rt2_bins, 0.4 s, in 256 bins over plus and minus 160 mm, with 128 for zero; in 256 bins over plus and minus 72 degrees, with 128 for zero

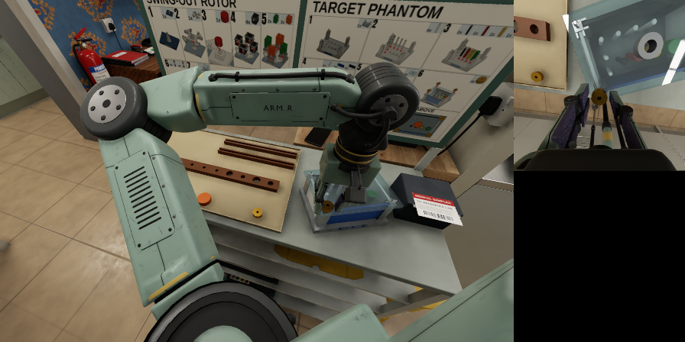R 394 -274 979, 0 0 -100, -53 -85 0, 34. Base. Head -23 47. Camera 229 -31 1348, 63 -27 -73, -39 -92 0

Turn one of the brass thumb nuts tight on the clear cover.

0 128 128 128 128 128 211 182 128 128 128 128 128
